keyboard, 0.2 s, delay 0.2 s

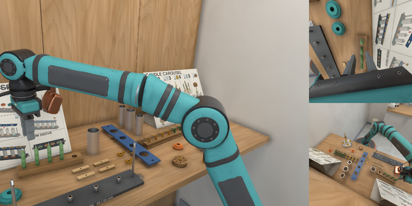R -374 369 686, 2 100 2, -71 0 70, 29. Camera 517, 3 32 95, 100 -8 0

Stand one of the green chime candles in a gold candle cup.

> f2
